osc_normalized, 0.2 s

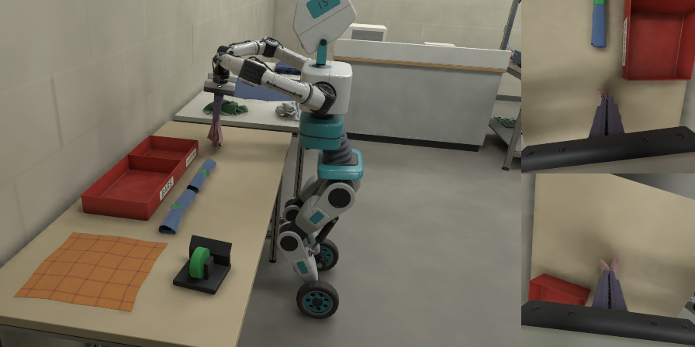R 523 -4 167, 10 10 -99, -98 -16 -11, 2. L 501 130 166, 11 1 -99, 98 16 11, 2. Base. Camera 43 1951 770, 12 -90 -42, -99 -16 5

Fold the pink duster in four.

[0.039, 0.048, -0.012, 0.004, -0.027, -0.124, 1.00, 0.098, 0.062, -0.005, 0.003, -0.020, -0.126, 1.00, 0.000, 0.000, 0.000]
